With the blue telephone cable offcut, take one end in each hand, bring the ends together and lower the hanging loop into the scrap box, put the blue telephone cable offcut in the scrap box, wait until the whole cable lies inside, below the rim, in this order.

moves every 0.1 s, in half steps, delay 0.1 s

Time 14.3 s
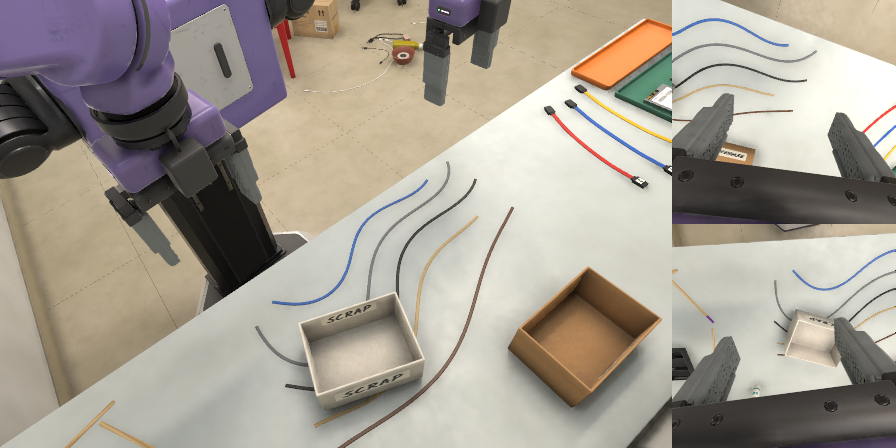C552 R458583316500600500572500570094e374528303 L532591377500600500572500570094e507518455

hold
L498504501500504500500
L492516503502520503500
L485538507507548505500e538528506
L476560511508580507500e561550510
L471576515506608508500e579572520
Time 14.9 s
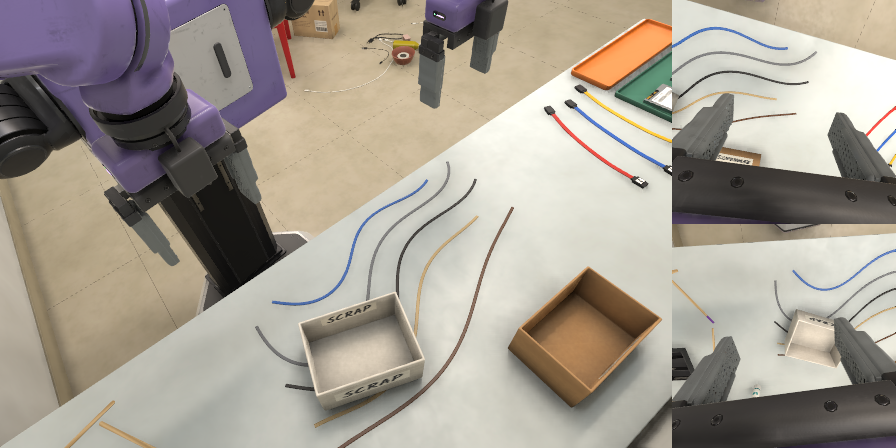C552 R457583316500600500572500570094e375528303 L531593378499600502579500561094e510519455

L469580519502624509500e582590527
L472576519495630507500e576602535
L479566519492624503500e564604539
L490552516490608500500e548596539
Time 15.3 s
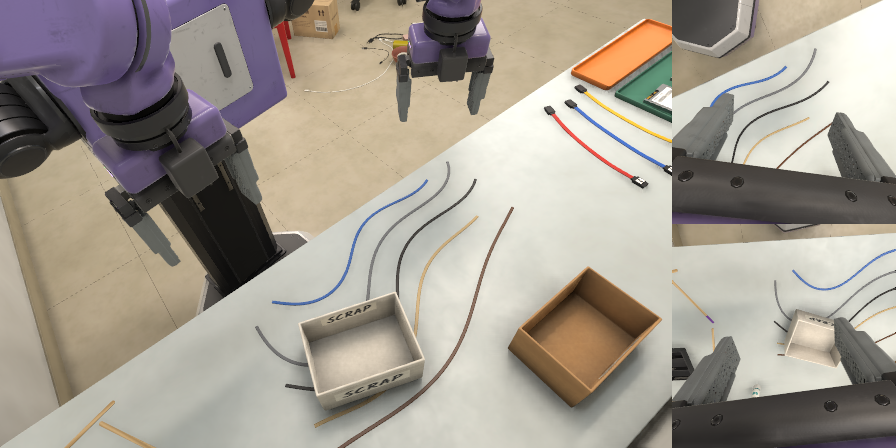C552 R458583316500600500572500570094e374528303 L526607380497600505600504495094e524534459

L497536512490584497500e532578534
L500522510492556496500e517554525
L499512506
L498504501499510498500
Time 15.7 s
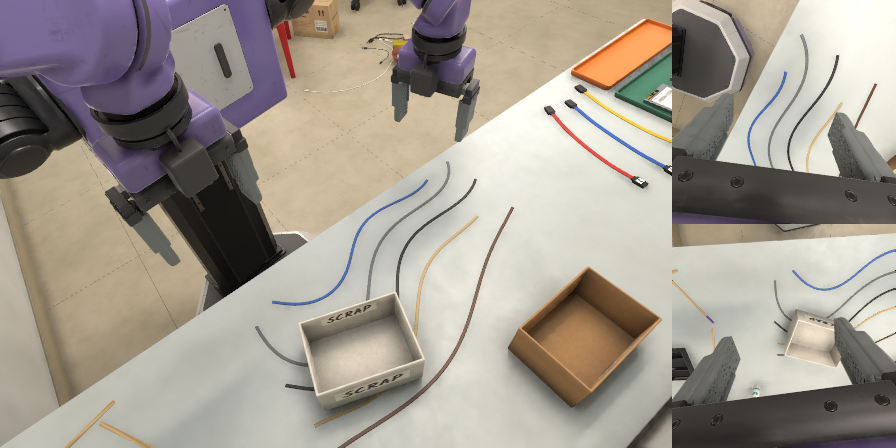C552 R458583316500600500572500570094e374528303 L524614383499600501581501442094e530548466

hold
hold
hold
R500504503500508500500 L501502502
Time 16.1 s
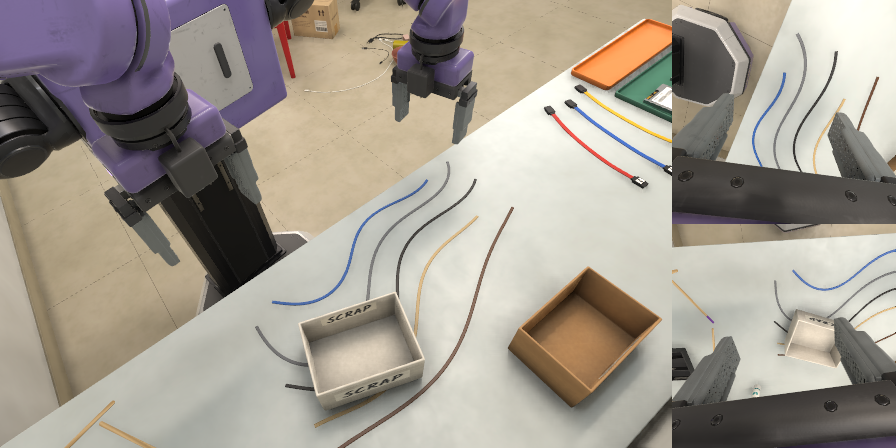C552 R458583316500600500572500570094e375528303 L524615383500600500578500438094e531549466

R501510504500518500500 L500504500
R502520509500534500500 L500508500
R501530512500548500493 L500512500500500500493
R501538514500562500500 L500514500
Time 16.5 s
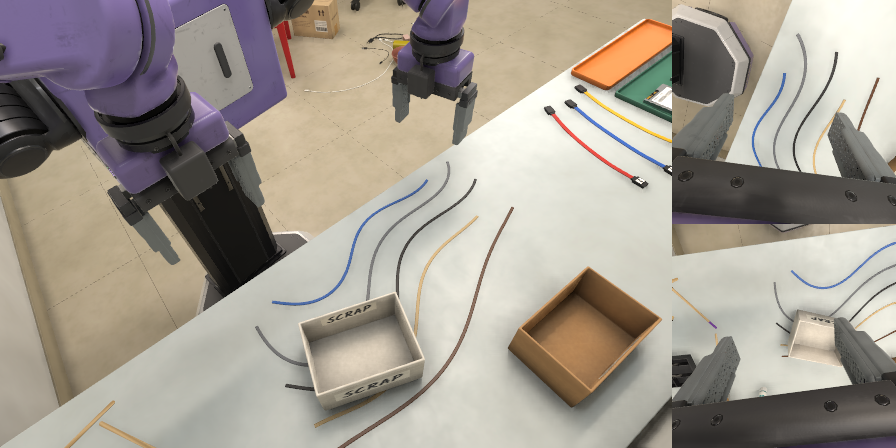C552 R458585317500600500578500562094e375528303 L524615383500600500579500438094e531550466

R501544514500570500490 L500516500500500500490
R502546516500572500500 L500518500
R504546515500574500488 L500518500500500500488
R503548513500574500500 L500518500
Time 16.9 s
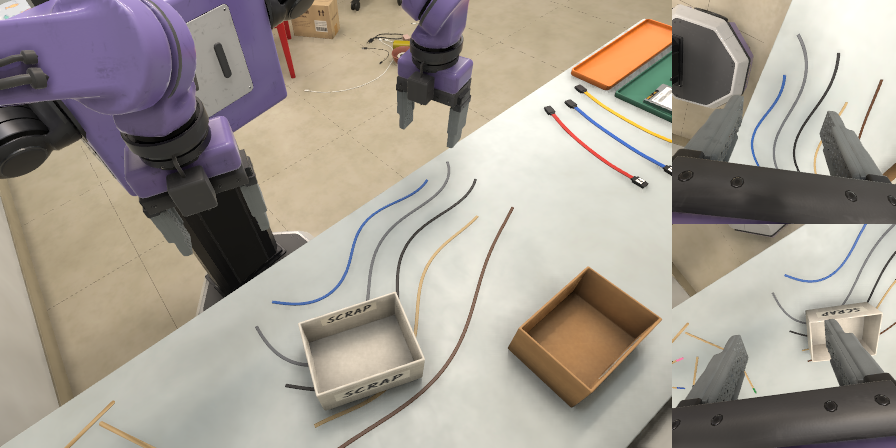C552 R458592319500600500596500527077e377529302 L524618383500600500579500438077e531550466

R503548513500574500487 L500518500500500500487
R500548513499574498500 L498520501
R501548512499576498489 L500520500500500500489
R500548510502576499500e513502497 L498520501
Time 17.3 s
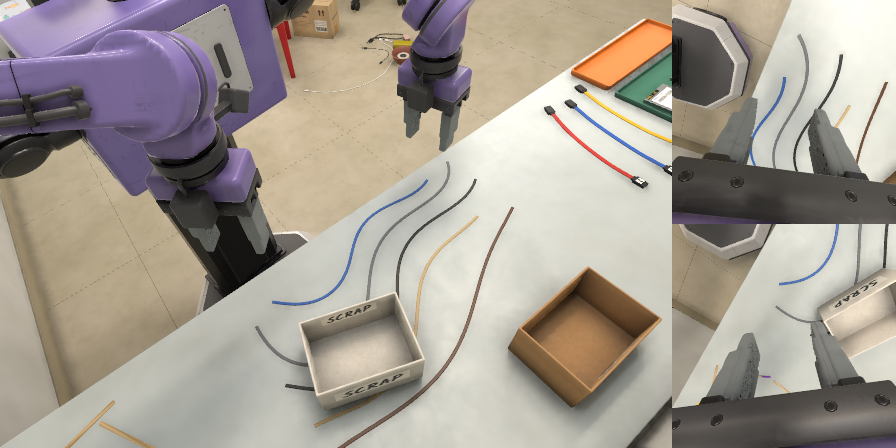C552 R459601322499600500598501482052e379530301 L524622383500600500578500438052e532551465

R500548510502576499492 L500518500500500500492
R500550510500574500500 L500518500
R502550509500574500497 L500518500498498501497
R501552507500574500500 L500520500
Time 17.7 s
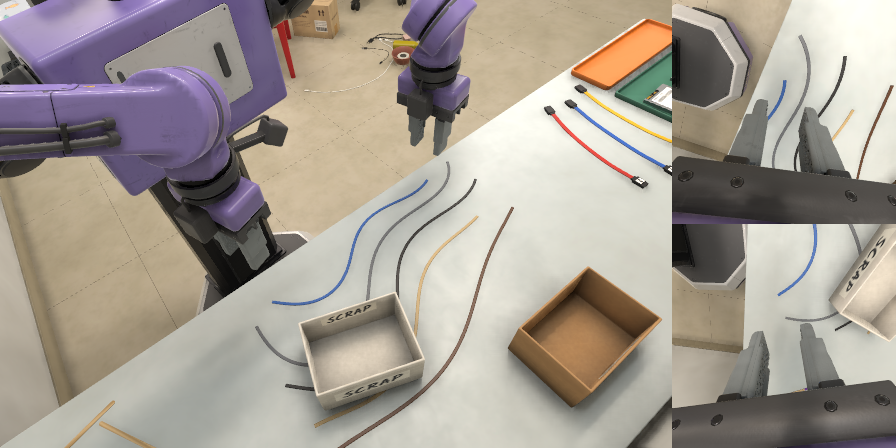C552 R459610324500600500580500439033e382531300 L524625383500600500579500438033e532552464

R501550507499576498500 L500520500
R501552507499576498500 L500520500
R501552504500574500500 L500520500
R501552504500574500500 L498520501
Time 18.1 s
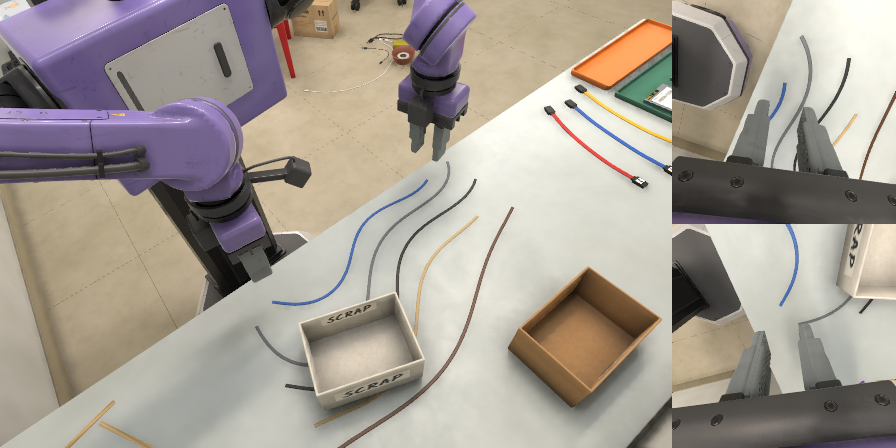C552 R459619325500600500544500410030e386532300 L524629383499600500579500439030e533553464

R500552503500574500500 L498520501
R500548503499570498500e521506501 L500518500
R500544503499560498500 L500518500
R501538502499540498500 L500516500
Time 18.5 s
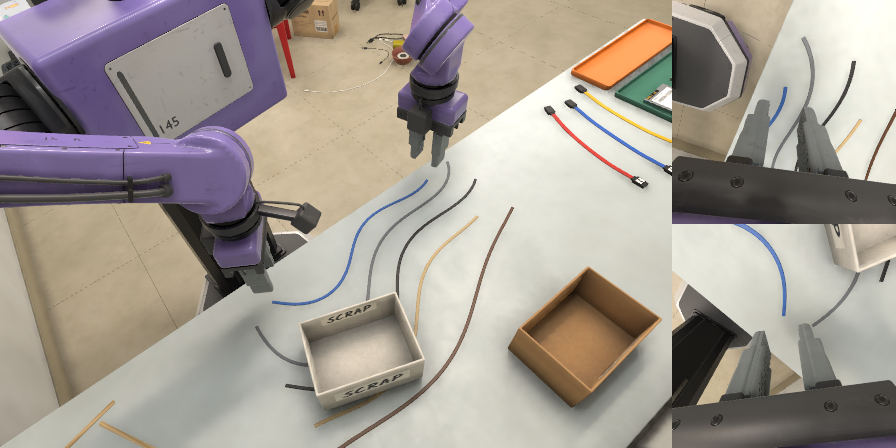C552 R459628325499600500501500400030e390534299 L524632383499600500579501439030e534554463

R500534500502522499500 L500514500
R500524500 L500508500
hold
hold
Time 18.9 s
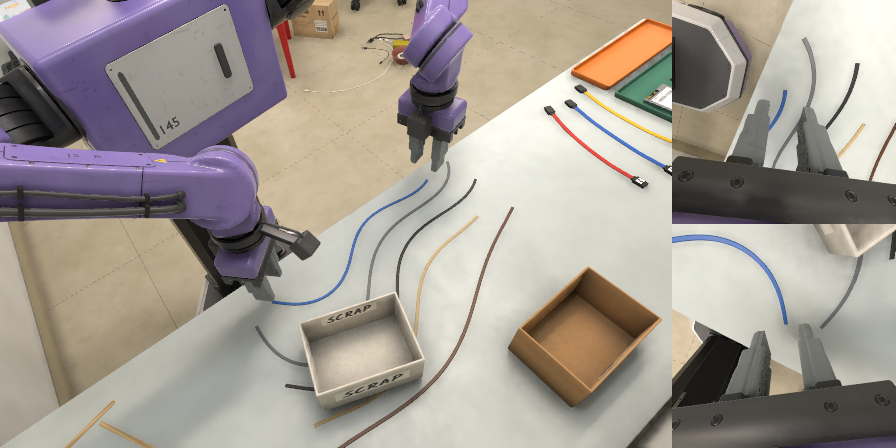C552 R459634326500600500482500402030e393536298 L524635383499600500579501439030e534555463

hold
R500510500500500500491 L500510500499500498491
R500522500500500500485 L500522500499502498485
R502538499500502500500 L500540500e508516491
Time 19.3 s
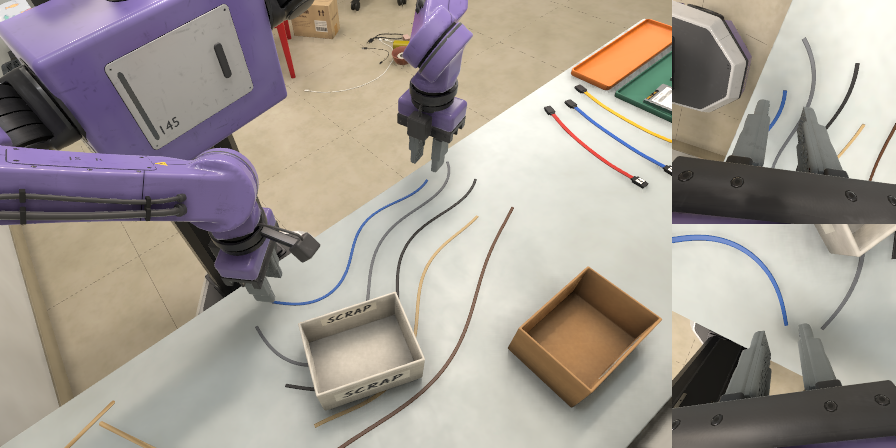C552 R459635326500600500482500402022e393536298 L524635383500600500579500439030e534555463

R502548499 L500550500e510520487
R502552499 L500552500500502500500e509516483
R500548500 L500546500e508516484
R500534500 L500534500
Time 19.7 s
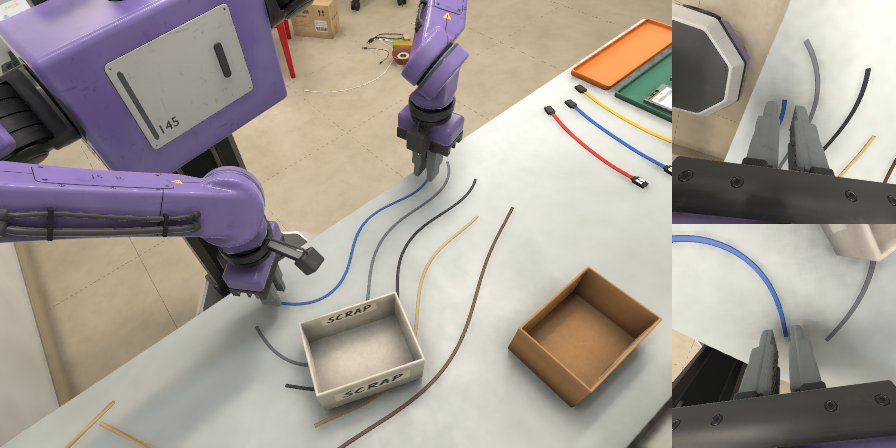C552 R459643325500600500481500402015e397539297 L524643383500600500578500438015e535557461

R500522500 L498524501500500500500
R500512500
hold
hold
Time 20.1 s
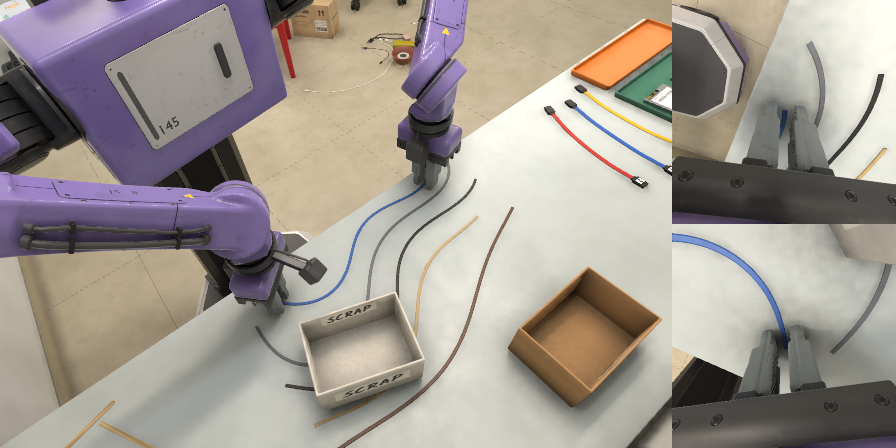C552 R460648326500600500481500402015e400541296 L524648383500600500578500437015e536559459

R500502500500500500497 L500504500500500500497
R500502500500500500496
L500502500
R500502500500500500497 L502502499500498500497
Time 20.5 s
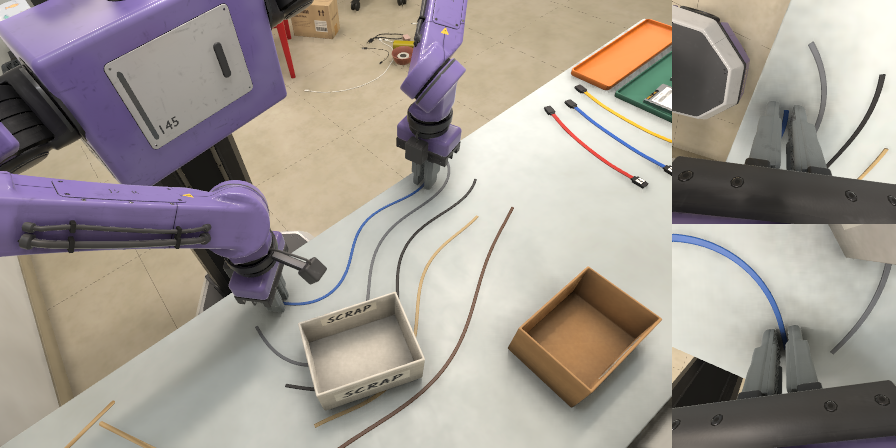C552 R460648326500600500481500402011e400541296 L524648383500600500578500437012e536559459

hold
R500502500500500500497 L502502499500500500497
hold
hold
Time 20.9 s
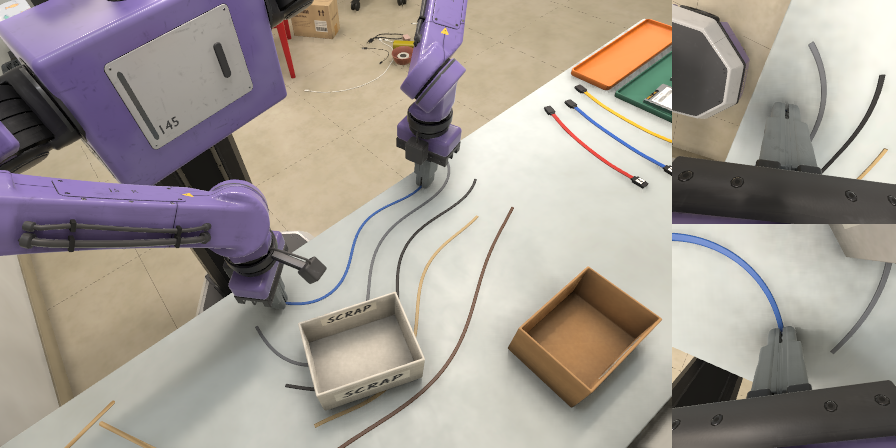C552 R459648326500600500481500402001e400541297 L524648383500600500578500437002e536559459

R500498500 L502500499
R502484499 L500486497
R503464498500496503500 L499464493500502500500
R505434493498478507500 L497434487501518494500
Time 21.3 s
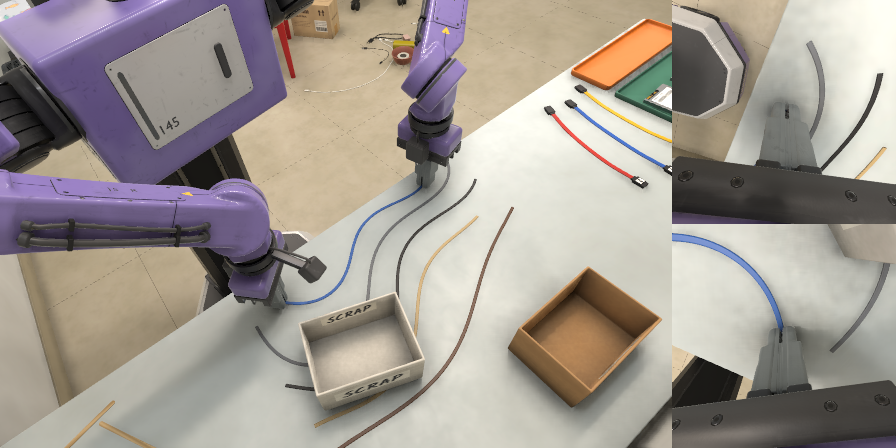C552 R460646325500600500481500402001e399541297 L524647383500600500578500437002e536559459

R507412492493456511500 L495410481502538486500
R510398490488438514500 L493398475502554480500e489458489
R513398487485430517500 L493398468503560478500e488458484
R515402483484426518500 L492404461500560477500e488462481
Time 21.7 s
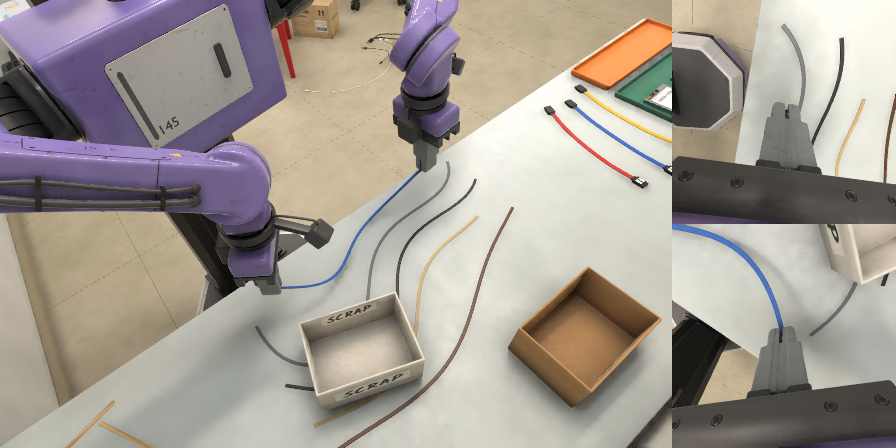C552 R461629323494600493514494401001e397532302 L523629379510600499558494418002e534551458

R518408481482426516500 L490408455498560478500
R521412478481426512500 L488414449496562478500
R521420476479426509500 L487418441494562479500
R525424473479426506500 L486424437491562479500
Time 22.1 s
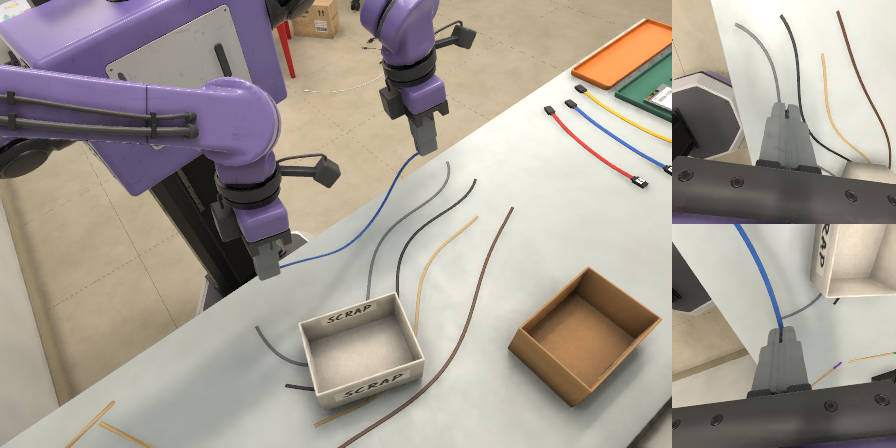C552 R464615320492598480552487415001e396527307 L522615371521598493527487404002e532546455

R525430470479428506500 L485428433488562481500
R528436468478428504500e477472526 L483434427486562483500e503496478
R530440467477426500500e470476521 L484440421486562483500
R533444464478426497500 L483446414485562484500
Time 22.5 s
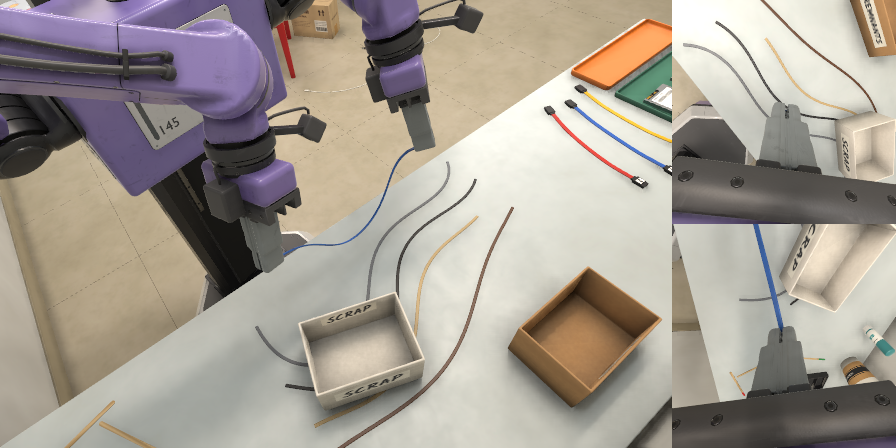C552 R469601314503593464586479454001e392520313 L518601357526593475483479404002e531542450

R533450461479426496500 L481450411483562485500
R535456457479428493500 L479456405483562488500
R537460456481426492500 L479460399481562489500
R541464455481426489500 L479466392480562490500
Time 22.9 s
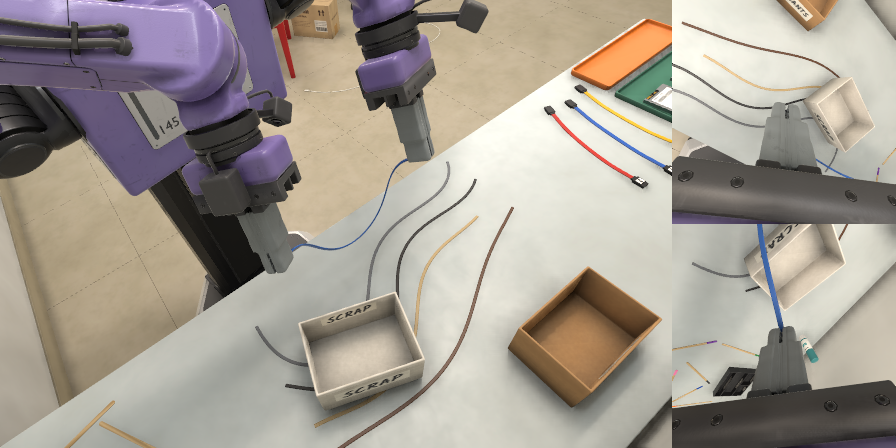C552 R475594308521589459596474493001e386520313 L515593343522589460450475417002e532543445

R543470454483426488500 L478470388478562492500e515534445
R545476450483428485500 L474474383478562494500
R546480449486428485500 L473480379478562497500
R545484447488434484500 L475484377479558499500
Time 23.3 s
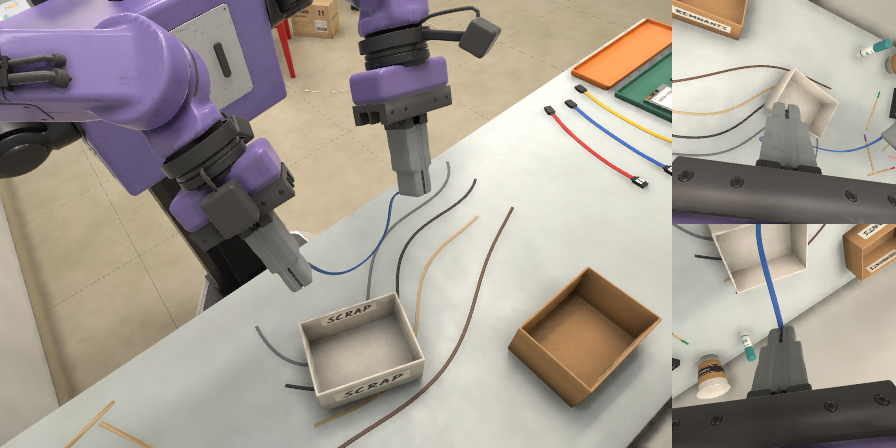C552 R482588300545582465587469539001e378525306 L511588324507583444422469445002e534547435

R543488448492442486500 L476490379482550499500
R540492454494462489500 L479494392487532500500e487532411
R536494459 L480498406
R529498469 L484500424
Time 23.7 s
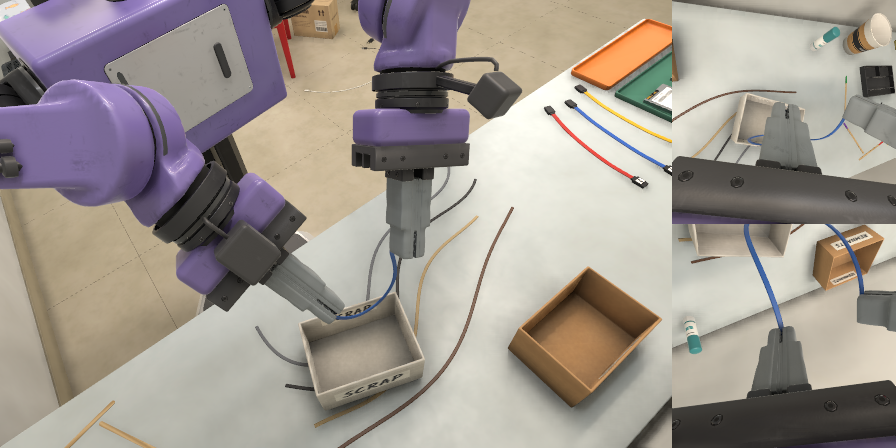C552 R490586291560577478568466565001e373534298 L506586303491577437410466471002e533553420

R524498476 L487500439
R518500484 L493500455
R513500487 L495502468
L496502482
